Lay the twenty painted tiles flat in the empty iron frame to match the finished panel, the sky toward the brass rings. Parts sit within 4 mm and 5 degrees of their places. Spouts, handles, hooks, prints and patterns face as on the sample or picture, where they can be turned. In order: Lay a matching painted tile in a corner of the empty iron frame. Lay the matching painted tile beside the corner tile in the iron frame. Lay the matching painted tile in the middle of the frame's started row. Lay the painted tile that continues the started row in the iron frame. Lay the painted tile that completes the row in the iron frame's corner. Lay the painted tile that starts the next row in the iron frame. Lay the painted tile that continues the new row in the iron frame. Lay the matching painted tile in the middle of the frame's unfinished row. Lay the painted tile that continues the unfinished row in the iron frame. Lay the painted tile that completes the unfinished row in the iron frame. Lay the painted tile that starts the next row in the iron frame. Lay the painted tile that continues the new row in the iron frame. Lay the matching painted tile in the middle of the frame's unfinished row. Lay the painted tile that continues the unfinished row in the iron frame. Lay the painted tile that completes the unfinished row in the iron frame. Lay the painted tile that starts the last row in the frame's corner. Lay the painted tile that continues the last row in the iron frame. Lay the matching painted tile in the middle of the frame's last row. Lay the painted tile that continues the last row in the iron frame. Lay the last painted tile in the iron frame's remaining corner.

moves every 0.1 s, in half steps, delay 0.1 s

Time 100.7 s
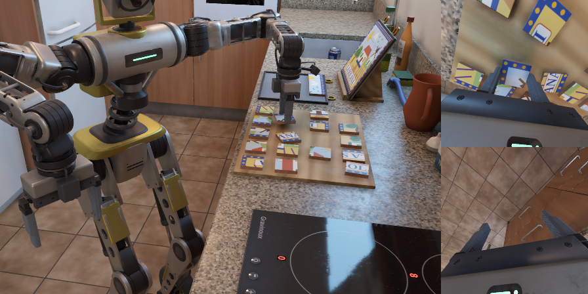C528 R431629415500600500572500569110e370555449 L551636560500600500509500400055e541583631

L528486546500542500500
L539490563500556500500
L545496571502566499500
L547498575502570499500
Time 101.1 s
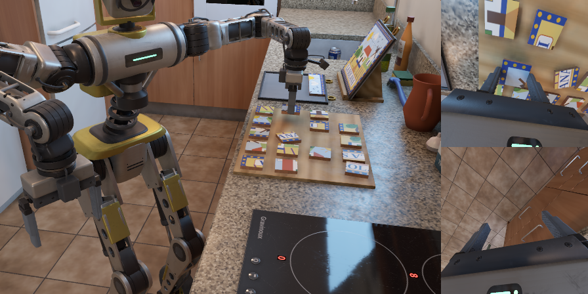C528 R431629415500600500572500569110e370555449 L558633571500600500475500403055e536584638

L548500576500572500500e462516533
L548502576500572500500e468520524
L548502576502572499500
L548504576502572499500
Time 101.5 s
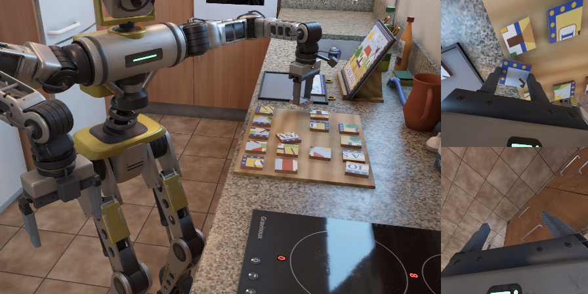C528 R431629415500600500572500569110e370556449 L568633587500600500429500430055e528587645

L548508576502572499500
L548510576501572497500
L547512575502572499500
L542512568502566499500e495504503
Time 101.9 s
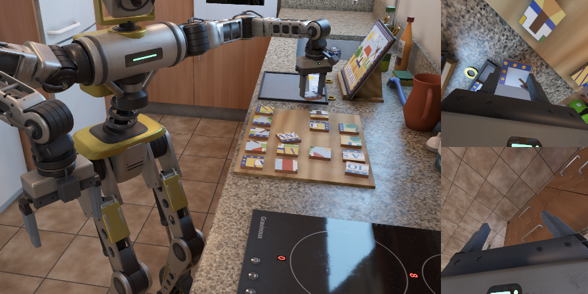C528 R431630415500600500572500569110e370555448 L579635605501600500403501477055e523588649

L537510557500556500500e500504500
L526508540500540500500e502502499
L514506522502522499500
L506504508502510499500
